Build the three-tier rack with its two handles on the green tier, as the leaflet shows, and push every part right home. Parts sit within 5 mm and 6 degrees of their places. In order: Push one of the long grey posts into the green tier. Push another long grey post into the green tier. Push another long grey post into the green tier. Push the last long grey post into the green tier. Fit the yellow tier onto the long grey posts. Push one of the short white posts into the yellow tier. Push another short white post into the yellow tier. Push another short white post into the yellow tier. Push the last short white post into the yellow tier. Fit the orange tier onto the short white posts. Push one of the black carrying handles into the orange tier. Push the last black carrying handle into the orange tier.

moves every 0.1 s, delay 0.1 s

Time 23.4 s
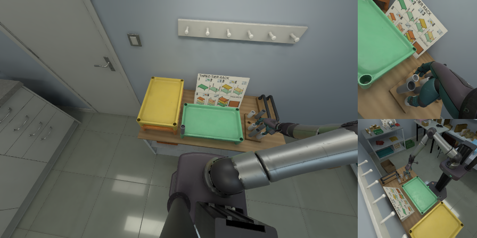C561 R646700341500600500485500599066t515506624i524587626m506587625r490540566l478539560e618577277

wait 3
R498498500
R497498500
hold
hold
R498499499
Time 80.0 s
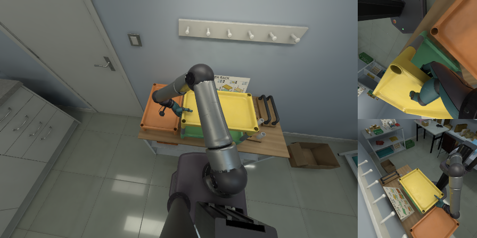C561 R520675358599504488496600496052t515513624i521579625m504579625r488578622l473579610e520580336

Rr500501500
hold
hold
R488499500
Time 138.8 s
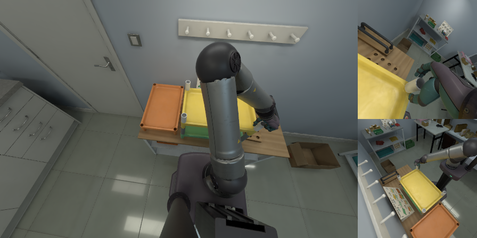C561 R618657327500600501599500484051t515513624i523579625m506579625r490540561l479538558e523550314

R500468499t500501500r500500502
R500463499r500500502l500500501
R500467498r500500502
R501475498r500500502
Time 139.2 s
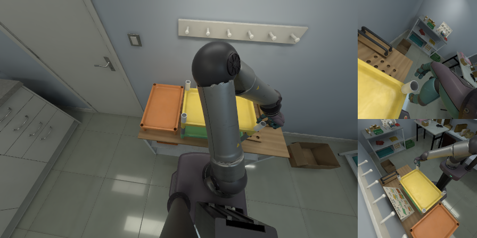C561 R618646327500600501599500484051t515514624i523579625m506579625r490540564l478538559e519546307

R501486499r500500502
R501493499
hold
hold
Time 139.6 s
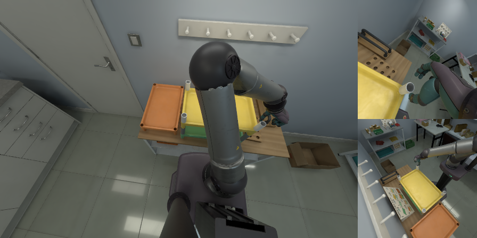C561 R618643327500600501599500484051t515514624i523579625m506579625r490540566l478539559e518545305

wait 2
Rt500497500i500504501m500502500r500500501
Rt500490501i499512501m499508501r500497512l501499504
Rt500480500i498521500m499518501r498512541l501501527
Rt500478498i498520498m498523500r497546554l497525547
Rt500483498i498512498m498519499r497562541l492560540
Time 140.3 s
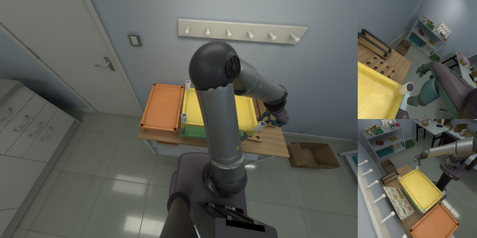C561 R618643327500600501599500484086t515496625i522599626m505596626r488550606l479539587e518545305

Ri499506498r499550516l492563517
Rr501527501l497538498
Rr500513499l500516493
Ri500501500r500507499
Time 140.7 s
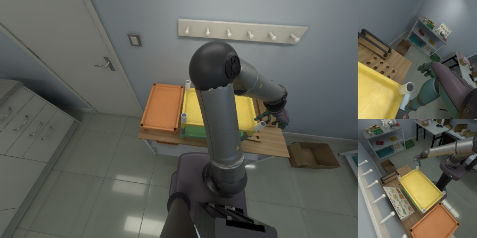C561 R618643327500600501599500484096t515488623i521605624m504606625r488603622l472600605e518545305

hold
Re508492492
Re516486485
Re522481479
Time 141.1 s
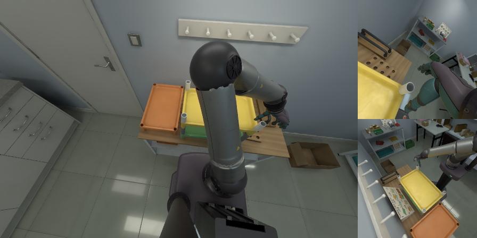C561 R618643327500600501599500484096t515488623i521606624m504606625r487607622l472604602e520544303

Re523482477
Re524483477
Re525485477
Re525486477
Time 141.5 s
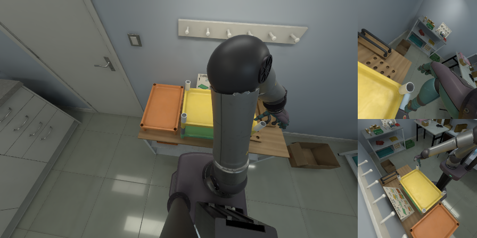C561 R618643327500600501599500484096t515487623i521606624m504606625r487607622l472605602e528538295

Re525487478
R495497499t500515501i500486501m500489500r500489500l500492504e522488474
R483493500499499500500t500517501i500484501m500488500r500488500l500491505e512488470
R467489502497496499500t500515501i500487500m500488500r500488500e500489464
